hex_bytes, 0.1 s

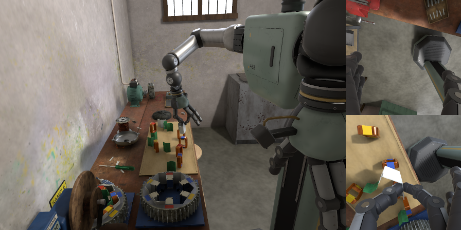R 39 478 1065, 19 98 -1, 92 -18 -35, 0, tips 0 -8 144, 23 81 144, 0 4 146, -23 81 144. L 186 249 268, 0 100 0, -16 0 99, 126, tips 0 76 145, 23 -74 147, 0 -74 147, -23 -74 147. Base. Camera 649, -2 38 93, 100 4 0

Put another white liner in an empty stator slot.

6DA8718017DE803824FFF800800800800800800800800800800800800800800800800800800000800800800800800800800800800800800800800800800
